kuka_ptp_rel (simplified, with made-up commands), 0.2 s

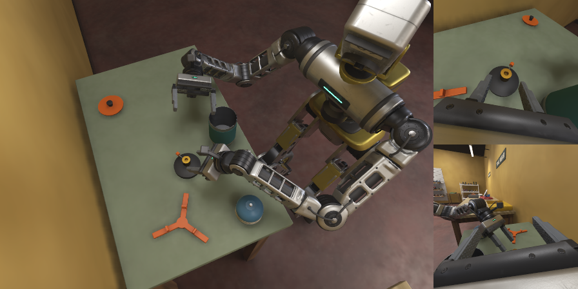R joints 13 29 20 112 -76 73 -60, 454 -230 214, 50 87 0, 84 -48 25, 110. L joints 57 7 -58 86 -129 61 1, 521 -135 80, 37 -67 -64, -88 -48 0, 58. Torso joints 305. Base. Camera 711 265 961, -28 -41 -87, -82 57 0

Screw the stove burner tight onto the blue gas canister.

L: PTP_REL {A1 0.03, A2 -0.91, A3 -0.31, A4 -1.67, A5 -0.17, A6 -0.82, A7 -0.54}
